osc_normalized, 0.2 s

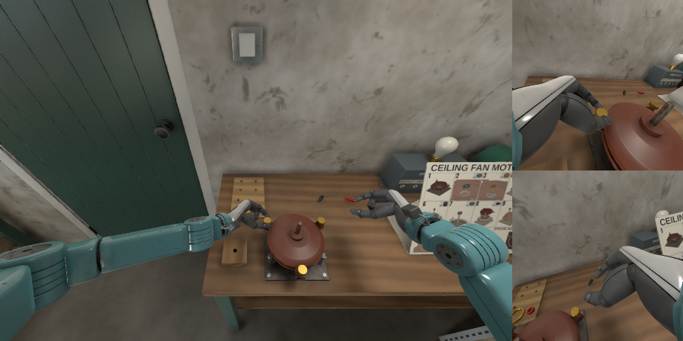R 461 -276 202, 43 63 -65, 82 -57 0, 20, tips 15 22 124, 15 72 125, 6 44 74. L 481 -33 96, -3 -82 -57, -100 3 0, 8, tips 19 -30 124, 15 -62 125, 6 -43 68. Base. Head 0 43. Camera 137 0 631, 73 0 -68, 0 -100 0

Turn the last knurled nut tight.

[0.000, 0.000, 0.000, 0.000, 0.000, 0.000, 0.57, 0.000, 0.000, 0.000, 0.000, 0.000, 0.000, 0.000, 0.000, 0.000, 0.002, 0.001, 0.002, 0.002, 0.004, -0.021, 1.00, 0.000, 0.000, 0.000, 0.000, 0.000, 0.000, 0.000, 0.000, -0.009, 0.000, 0.000, 0.000, 0.000, 0.000]
